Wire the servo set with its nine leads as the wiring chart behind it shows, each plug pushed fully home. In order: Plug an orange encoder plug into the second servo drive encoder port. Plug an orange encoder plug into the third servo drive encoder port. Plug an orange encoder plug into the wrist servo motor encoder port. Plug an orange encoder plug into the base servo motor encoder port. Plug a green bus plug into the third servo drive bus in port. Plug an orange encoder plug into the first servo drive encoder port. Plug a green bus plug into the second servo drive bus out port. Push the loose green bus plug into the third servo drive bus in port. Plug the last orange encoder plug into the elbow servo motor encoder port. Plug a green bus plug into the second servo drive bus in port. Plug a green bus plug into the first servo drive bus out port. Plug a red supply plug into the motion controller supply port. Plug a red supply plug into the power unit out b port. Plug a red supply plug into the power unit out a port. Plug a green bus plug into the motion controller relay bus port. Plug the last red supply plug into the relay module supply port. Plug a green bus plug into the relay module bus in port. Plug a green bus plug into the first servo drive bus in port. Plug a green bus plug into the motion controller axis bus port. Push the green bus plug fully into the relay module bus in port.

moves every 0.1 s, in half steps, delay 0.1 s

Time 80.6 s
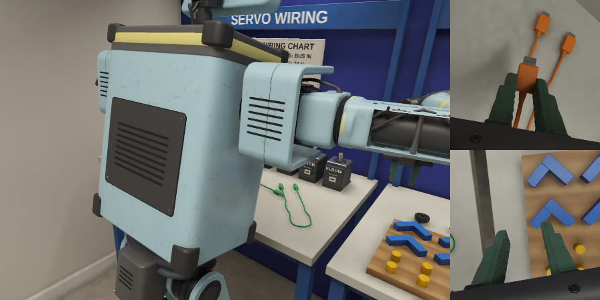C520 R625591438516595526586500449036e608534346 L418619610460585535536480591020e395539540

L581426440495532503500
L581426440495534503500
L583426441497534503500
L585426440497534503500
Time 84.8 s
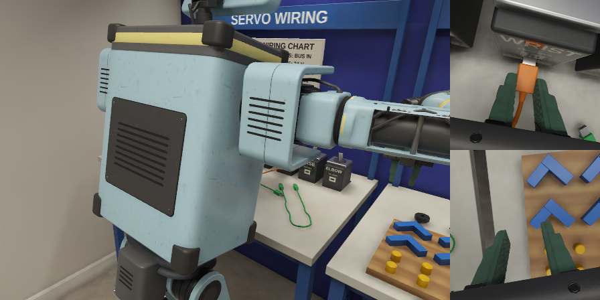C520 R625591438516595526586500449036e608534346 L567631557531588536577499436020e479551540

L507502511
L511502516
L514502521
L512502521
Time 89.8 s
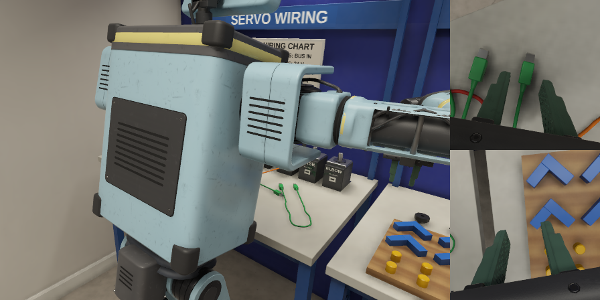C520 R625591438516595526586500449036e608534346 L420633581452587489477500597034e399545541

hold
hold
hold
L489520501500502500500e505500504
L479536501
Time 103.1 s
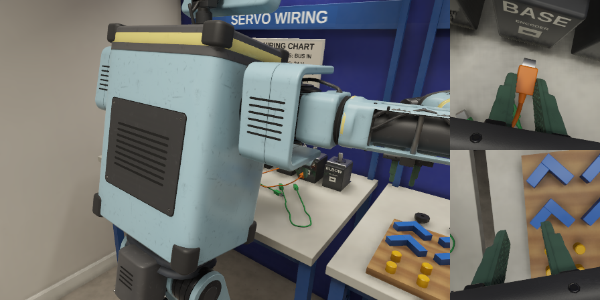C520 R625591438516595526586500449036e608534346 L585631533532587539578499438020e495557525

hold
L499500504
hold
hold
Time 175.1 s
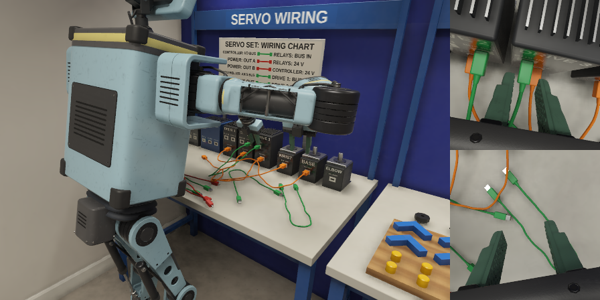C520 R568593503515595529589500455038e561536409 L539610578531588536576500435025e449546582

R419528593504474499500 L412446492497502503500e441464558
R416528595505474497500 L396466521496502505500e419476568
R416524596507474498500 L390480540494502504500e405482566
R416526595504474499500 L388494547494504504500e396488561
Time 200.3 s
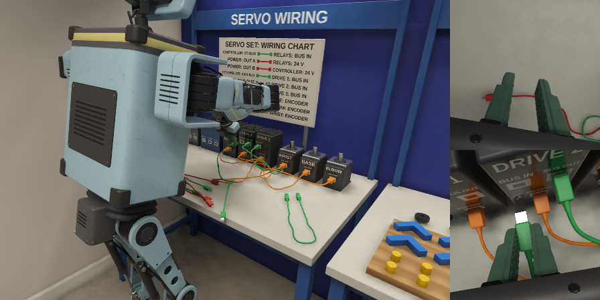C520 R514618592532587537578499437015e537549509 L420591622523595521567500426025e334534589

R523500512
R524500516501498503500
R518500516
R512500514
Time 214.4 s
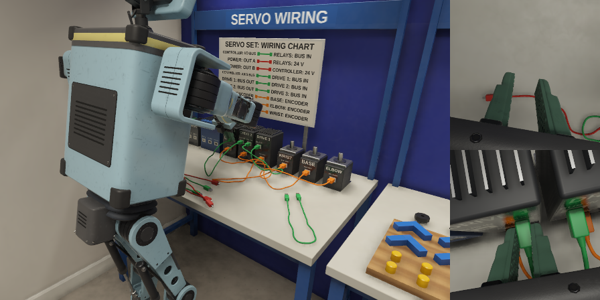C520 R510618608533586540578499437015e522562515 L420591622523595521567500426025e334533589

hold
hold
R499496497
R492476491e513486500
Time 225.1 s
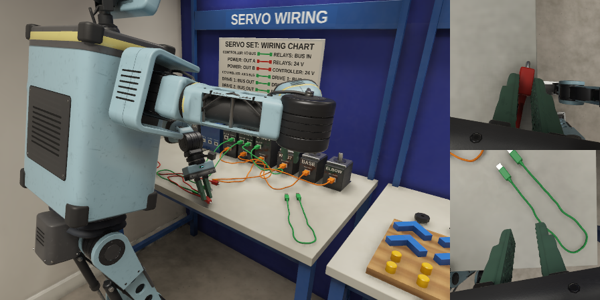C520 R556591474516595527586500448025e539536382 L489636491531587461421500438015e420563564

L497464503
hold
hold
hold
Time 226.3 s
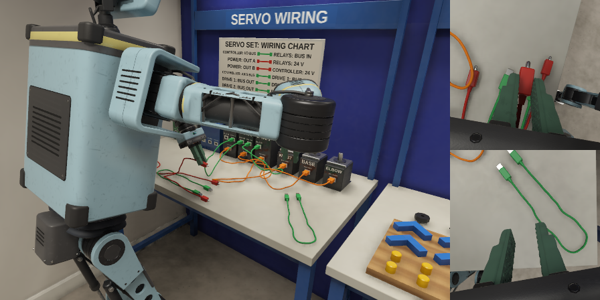C520 R556591474516595527586500448025e539536382 L483611518545585472447500415015e399549581

L478454611499458496500
L476470616499454496500e420480518
L475490620499452496500e425490511
L477508621499452496500e431504505
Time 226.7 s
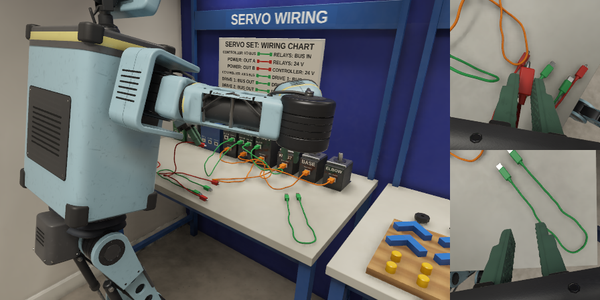C520 R556591474516595527586500448025e539536382 L478600543554583487477500403015e382543587

L475524620499452496500e441516502
L475530620499452496500e450518498
L473534620501452496500
L476530618504452495500
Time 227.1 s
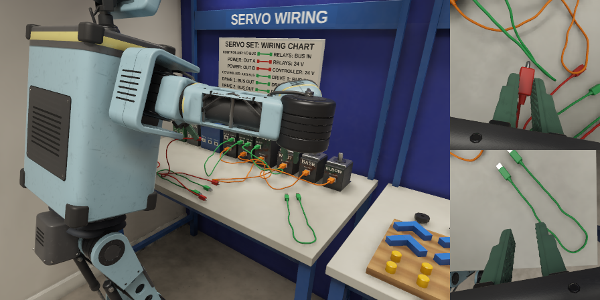C520 R556591474516595527586500448025e539536382 L473605569558581507514499401015e368546587

L472536617501452496500
L471534619501452496500
L471532619503452497500e493514496
L472532617503452497500e503514497
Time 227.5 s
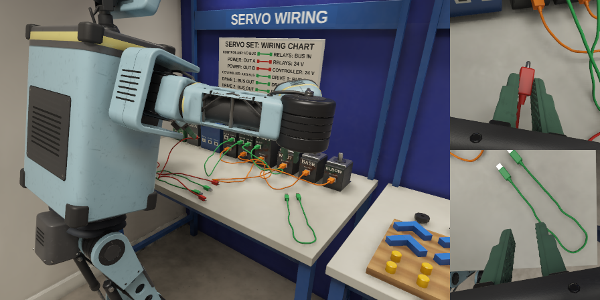C520 R556591474516595527586500448025e539536382 L467611596554579528548498412015e362550586

L481536609503458497500e513520498
L489542597505466497500e526524498
L505544580504478499500
L520544559503488499500
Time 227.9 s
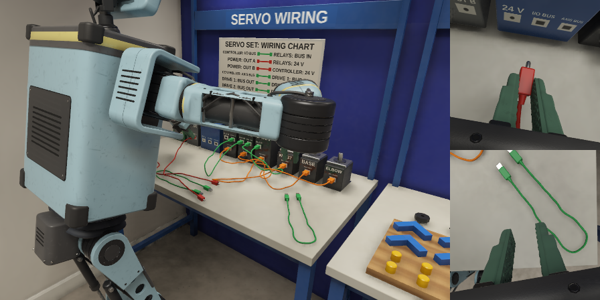C520 R556591474516595527586500448025e539536382 L462620620544577546573498432015e365554585

L527546540
L527538528
L517522514
hold
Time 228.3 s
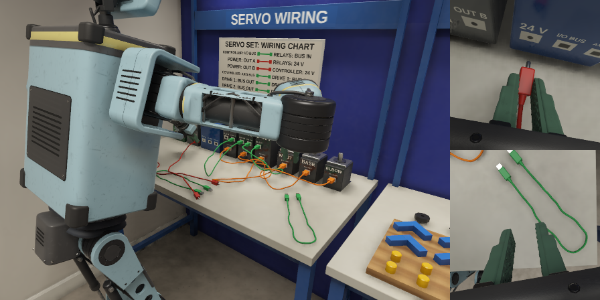C520 R556591474516595527586500448025e539536382 L467629631542577549577499436015e374559584

hold
hold
hold
hold
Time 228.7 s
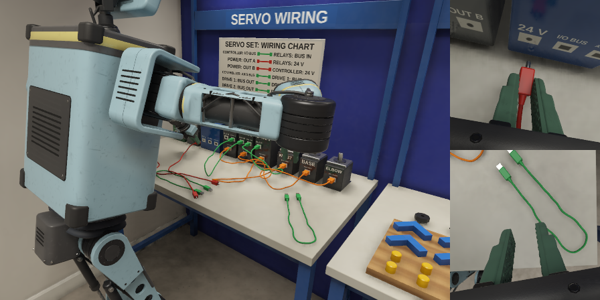C520 R556591474516595527586500448025e539536382 L467630631542577549577499436015e375560584

hold
L504500512499498502500
L511500525
L515498526499500502500
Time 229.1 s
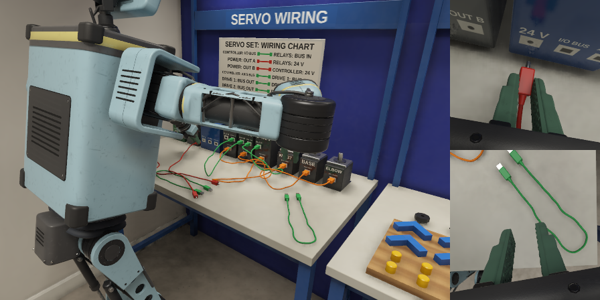C520 R556591474516595527586500448025e539536382 L468630633541577549577499437015e376560584

L515498520
L511500516
L511500512
L509500511
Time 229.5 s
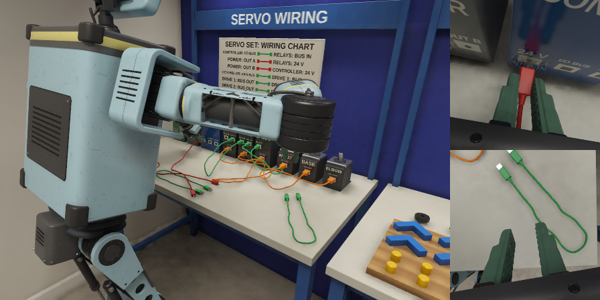C520 R556591474516595527586500448025e539536382 L471630637541577548577499436015e381560583

L508502513
L511502516
L516502522
L515502520
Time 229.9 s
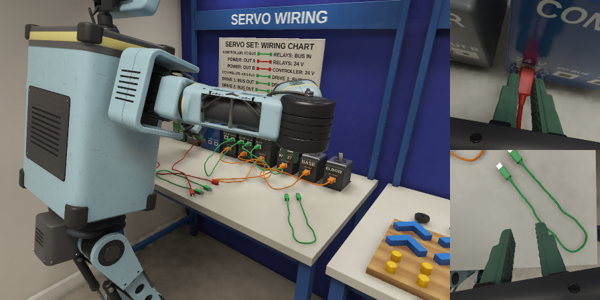C520 R556591474516595527586500448025e539536382 L472630639540578548577499436015e384560582

L510502516503498499500
L505502510
L499500502e495494503
L499500502
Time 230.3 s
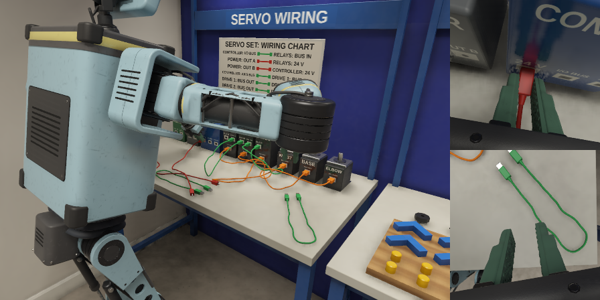C520 R556591474516595527586500448025e539536382 L472630639540578548578499437015e385560582

hold
hold
L501500503500500500514
L499500502500500500510
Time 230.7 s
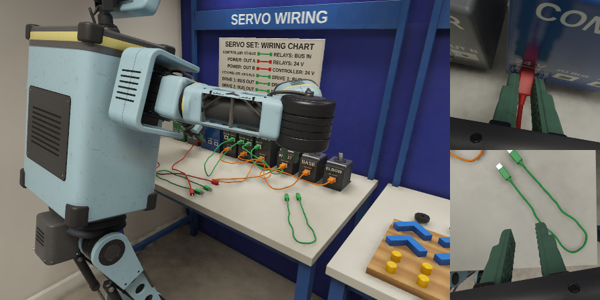C520 R556591474516595527586500448025e539536382 L472630639540578549578499437015e385559583

hold
hold
L497488495
L492466487
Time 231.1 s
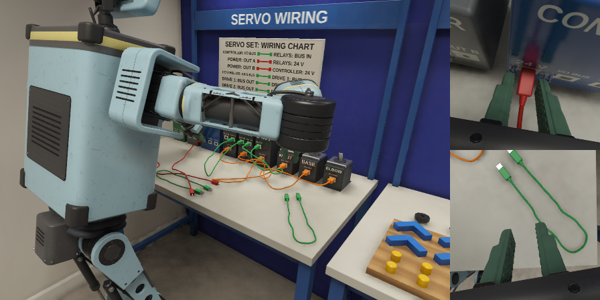C520 R556591474516595527586500448025e539536382 L472630639540578549578499437025e384559583

L480442472
L464428450500504500500
L464434423499516502509e422460514
L481456397497536501500e434466508
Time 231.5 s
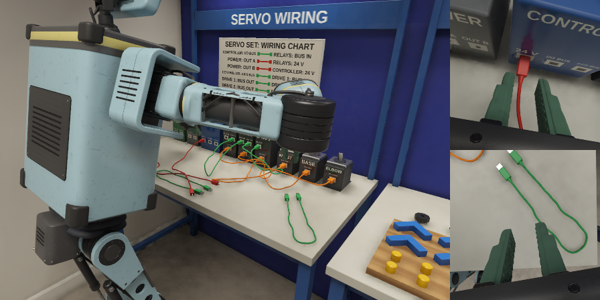C520 R556591474516595527586500448025e539536382 L467616631541577548576500435025e374554585

L499484382497554503500
L509502377496562505500
L513512376496564505500
L513512376496566505500
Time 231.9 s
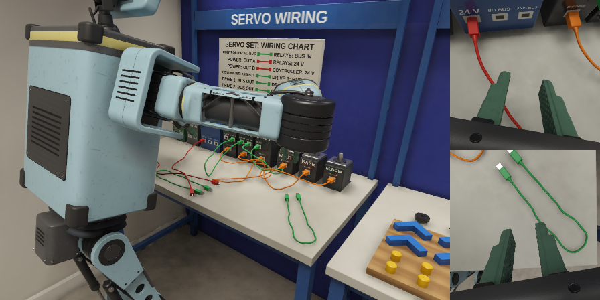C520 R556591474516595527586500448025e539536382 L467613605554579528545501411034e363549586

L513512378498566506500e508486502
L511512377498566506500
L510512379498566506500
L508512379498566506500
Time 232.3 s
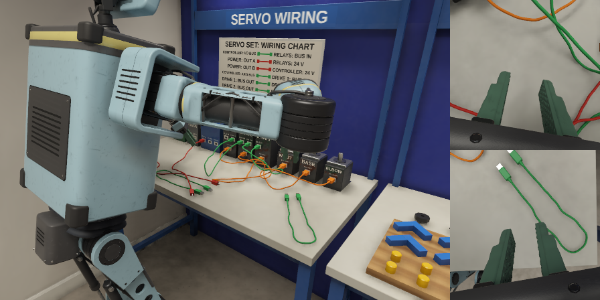C520 R556591474516595527586500448025e539536382 L469616579557582499497501400034e364547586

L506510380501566504500
L505510382501564504500
L505512382501564504500e559502498
L505512382503564503500e569504495
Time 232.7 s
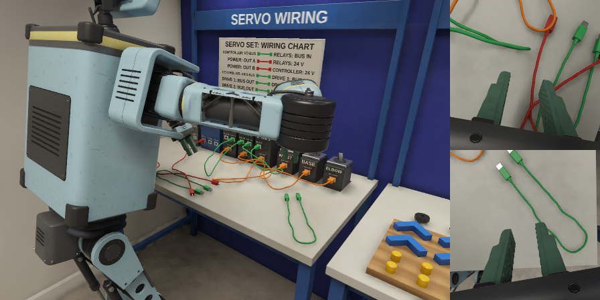C520 R556591474516595527586500448025e539536382 L471618552547584473450501413034e372547587

L505510384503564503500e575508491
L502510385503564503500e579512484
L503518394503560503500e581518476
L504536404503552503500e577528471
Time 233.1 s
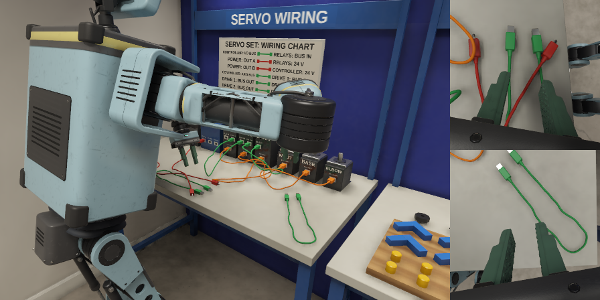C520 R556591474516595527586500448025e539536382 L471621527528586457415501447034e388549585

L502550431502536501500e560534471
L503556465500516500500
L502544488
hold
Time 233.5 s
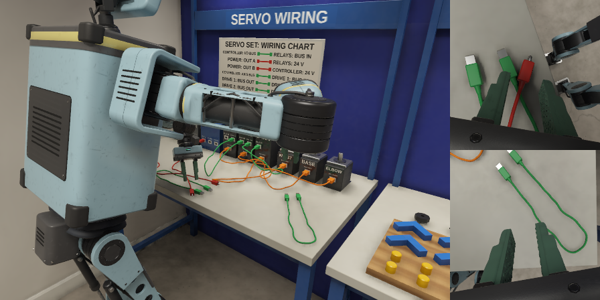C520 R556591474516595527586500448025e539536382 L472632514517587453406500467034e401556579

hold
L501500503
hold
L500500500
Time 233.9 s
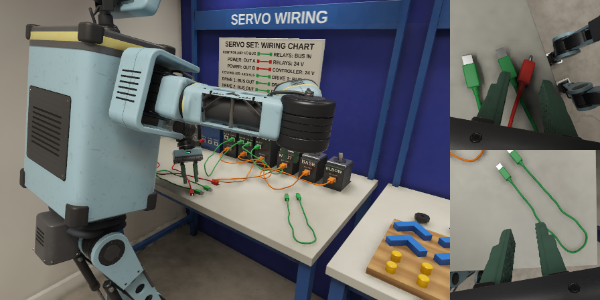C520 R556591474516595527586500448025e539536382 L472633514517587453406501467034e401557578

L502500486500508500491
L509498461500520500500
L511510453500522500500
L509532465
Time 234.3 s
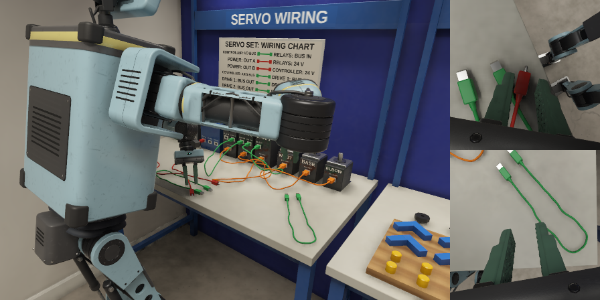C520 R556591474516595527586500448025e539536382 L474633509513587452403501476025e405558576

L502540488500504500500
L496528511
L495512528
L493504534
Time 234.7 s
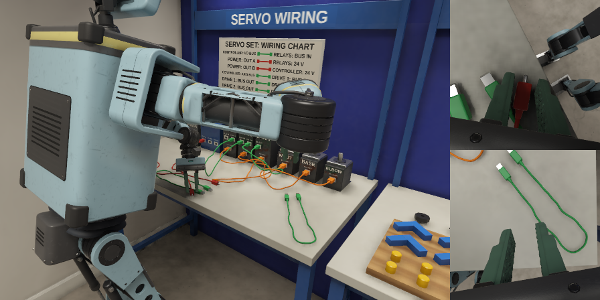C520 R556591474516595527586500448025e539536382 L474639508511587451402501479025e408563573

L493502527e489492509
hold
L499500504
hold
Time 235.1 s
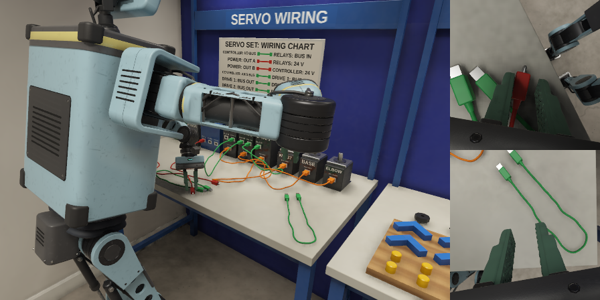C520 R556591474516595527586500448025e539536382 L473640512511586451402501479025e405562575

hold
hold
hold
L504504506499504502500
L507506511499508502475
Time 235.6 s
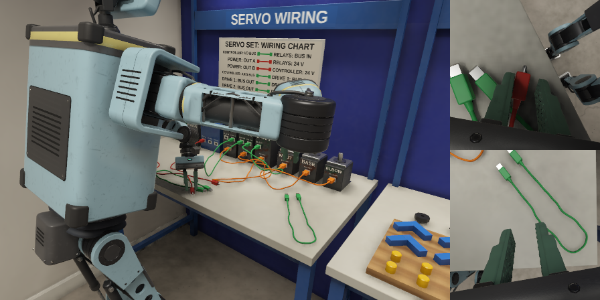C520 R556591474516595527586500448025e539536382 L473640512511587451402501480025e405562575

hold
hold
hold
hold
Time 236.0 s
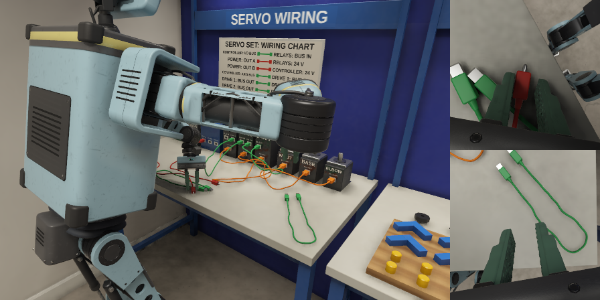C520 R556591474516595527586500448025e539536382 L474640514509586451402500483020e406562574

L500502500
hold
hold
L501482503
L501460503
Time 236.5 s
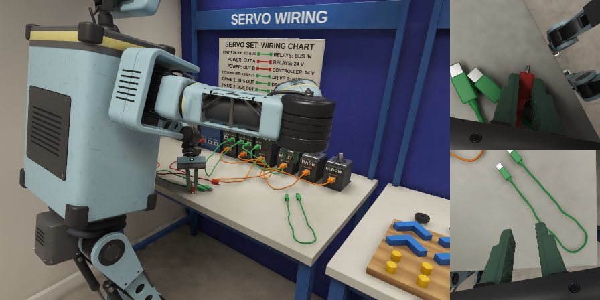C520 R556591474516595527586500448025e539536382 L473640514509586451402500483015e406562574

L500444506
L498446508
L501466504500500500500
L499490502
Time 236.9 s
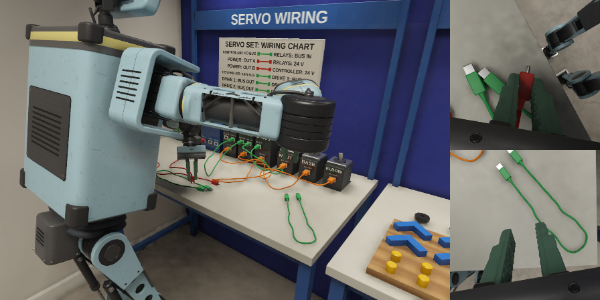C520 R556591474516595527586500448025e539536382 L474629515509587451402500482015e404557577

hold
hold
L496482524500486500500e480480515
L489462551500472500500e453466529
L483444577498460499500e425458536
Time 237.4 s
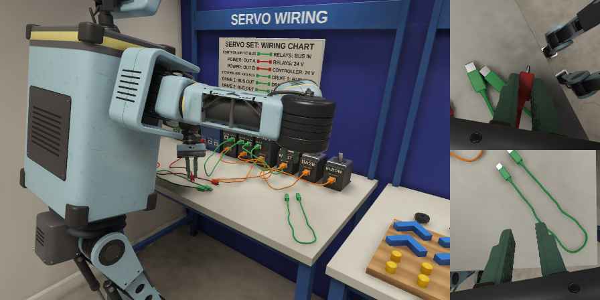C520 R556591474516595527586500448025e539536382 L473627517511587451402500478014e402555579

L478434592498450499500e410454536
L478428600498446499500e403450531
L478430600498444499500e405454521
L478438606498442499500e407460514
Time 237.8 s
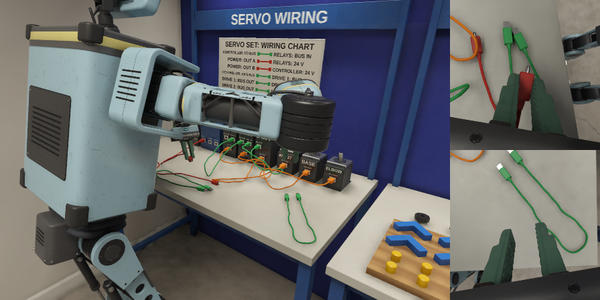C520 R556591474516595527586500448025e539536382 L469613537528586458416501445015e384544586

L478450611498440499500e414466505
L477472615498436499500e422478500
L478490617499436497500e434488495
L480512618499436497500e447500495
